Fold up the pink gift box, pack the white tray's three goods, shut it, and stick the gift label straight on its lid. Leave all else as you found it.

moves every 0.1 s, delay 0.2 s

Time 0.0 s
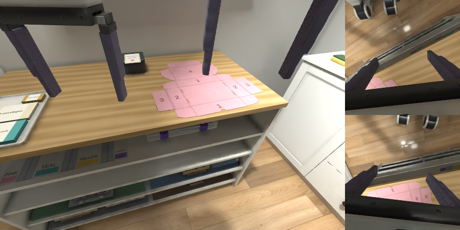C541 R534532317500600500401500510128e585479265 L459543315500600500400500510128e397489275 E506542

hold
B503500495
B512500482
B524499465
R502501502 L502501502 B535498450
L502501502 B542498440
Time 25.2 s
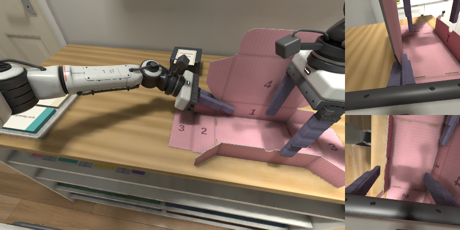C547 R565575307499600495516505599115e617503257 L547586336592537485484500401001e420546311 E510548

hold
hold
hold
R520499499502500506460
R540498498505500513460
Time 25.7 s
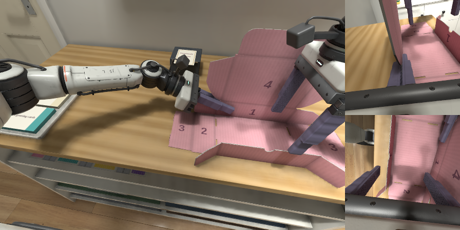C547 R566572307499600495516505599115e618502255 L547586336592537485484500401001e420546311 E510548

R549498497506501516460
R548498499506500515460
R546502502504500515460
R545507505503500516460e510520476
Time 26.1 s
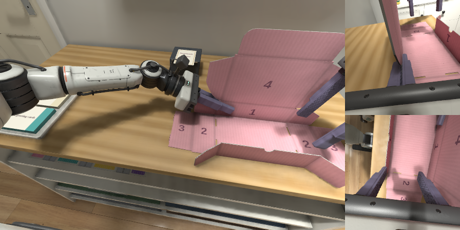C547 R583571306480598502516501599075e629511241 L547586336592537485484500401001e420546311 E510548

R544509507503500516464e506515485
R542509510503500516500e503512496
R533514519502500515500
R522518529502500513500
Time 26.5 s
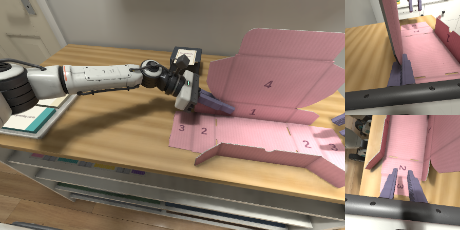C547 R602574308456590507516500599026e635521229 L547586336592537485484500401001e420546311 E510548

R517519534502500512500
R515518536503500512500
R506515542502500508500
R493512545501500503500
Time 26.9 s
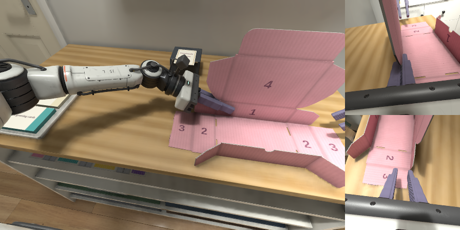C547 R612580318440580509516501599026e632524240 L547586336592537485484500401001e420546311 E510548

R475507532
R464502512500501500500
R468499488501501503500e517494471
R473500470502501508500e523498457
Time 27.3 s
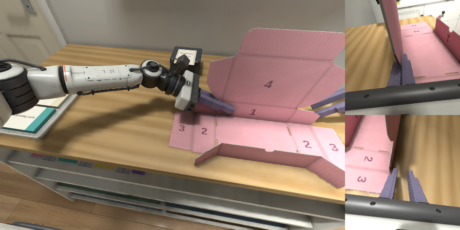C547 R609586334434574510516501599026e624529259 L547586335592537485484500401001e420546311 E510548

R472501463502503512500
R466500465503505514500
R461500479503508515500
R461500496503510515500
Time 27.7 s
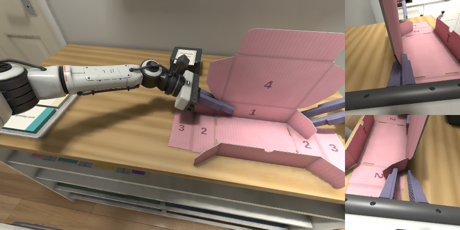C547 R594586323425565515520500598026e632529243 L547586335592537484483500401001e420546311 E510548

R467500507503510512500
R476500511503509509500
R487500510502505506500
R494501508501501504500
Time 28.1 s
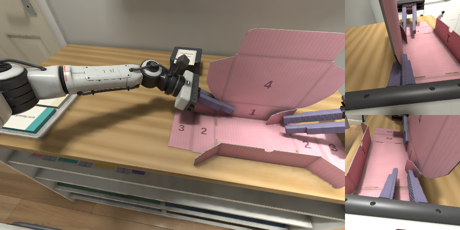C547 R580586322418548530534500594026e636534230 L547586336592537485484500401001e420546311 E510548

R497500506
hold
R498500502500500500500
hold
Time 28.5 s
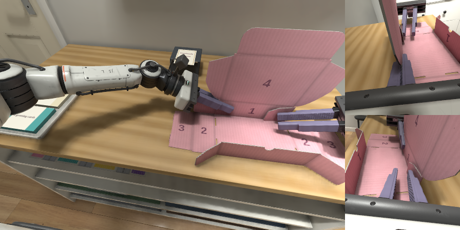C547 R577586324416544533536500593026e636535230 L547586336592537486485500401001e420546311 E510548

R499500501
hold
R499500499
R502500494500499499500
R508500487499497497500
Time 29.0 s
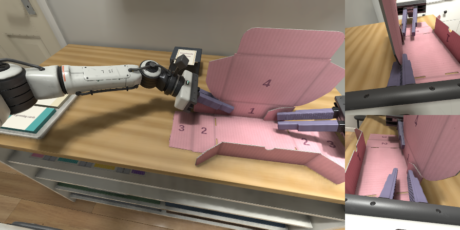C547 R577586324416544533537500593026e635535230 L547586337592537487486500401001e420546311 E510548

R524500482497493492500
R539500479496490487500e499490499
R545499474496488485500e500490500
R544499467496487484500e500491494
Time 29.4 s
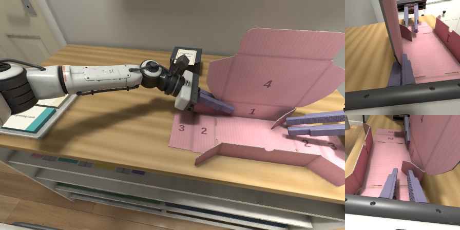C547 R584586318418551526530500595026e636534228 L547586336592537486484500401001e420546311 E510548

R540500458496491484500
R534499451497497485500
R520499446498499490500
R506501445
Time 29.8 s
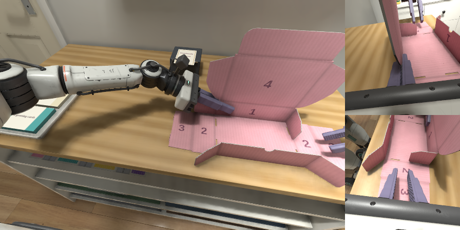C547 R602586302430570512516500599026e636531223 L547586336592537485484500401001e420546311 E510548

R497503447
R491504450
R484504459e488517460
R478503471e490513472
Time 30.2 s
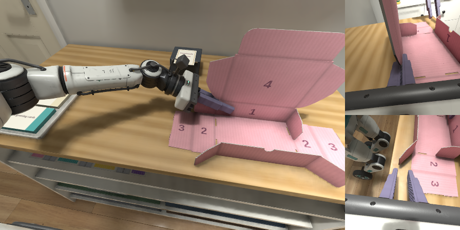C547 R604586279434574511516499599026e635536201 L547586336592537485484500401001e420546311 E510548

R472502488
R470502503
R485501523
R503500539
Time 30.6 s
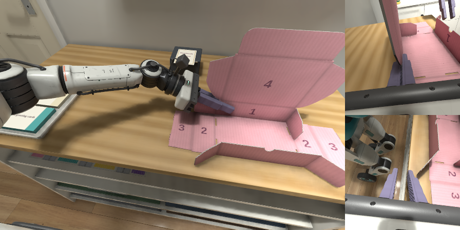C547 R594587270434574511516500599026e631541188 L547585336592537485484500401001e420546311 E510548

R508499546
R503499544
R491499531
R481499517
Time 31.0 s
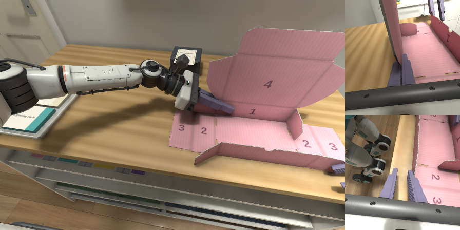C547 R593587284434574510515501599026e635536202 L547585336592537485484500401001e420546311 E510548

R477499508
R476500504
R474501501
R472500499
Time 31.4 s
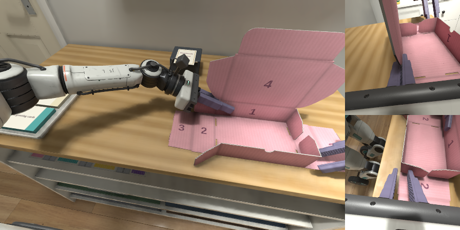C547 R585587293434574510516500599026e637533211 L547585336592537485484500401001e420546311 E510548

R475500495
R480500491
R489500493
R496500497
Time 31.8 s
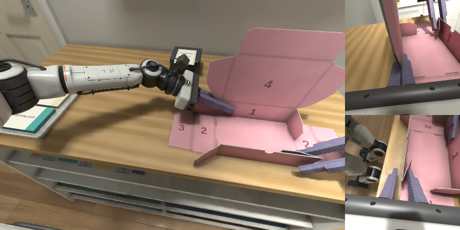C547 R574587292434574510516500599026e637533212 L547585336592537485484500401001e420546311 E510548

hold
R500501498
hold
R500501499
R501501506
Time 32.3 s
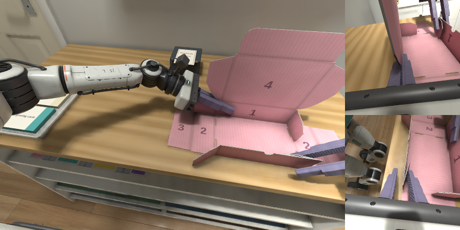C547 R572586291434574511516500599027e637534211 L547585335591537484482500402001e420546311 E510548

R502501513
R505500518e499493517
R508500518e499492516
R518500510
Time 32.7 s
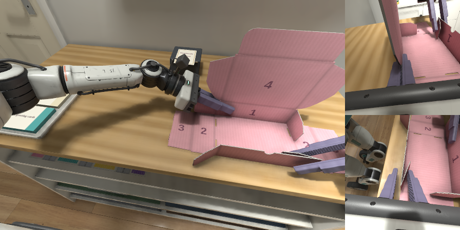C547 R573587293434574511516500599026e637533214 L547585335591537484483500401001e420546311 E510548

R528500500
R535500494
R538500494
R542499499500501498500
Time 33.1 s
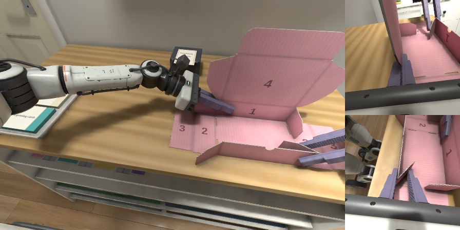C547 R580587297433574510516500599026e637532216 L547586336592537486485500401001e420546311 E510548

R546497506501499496500
R546496511506491491500
R543497514511482486500
R534497513514474483500
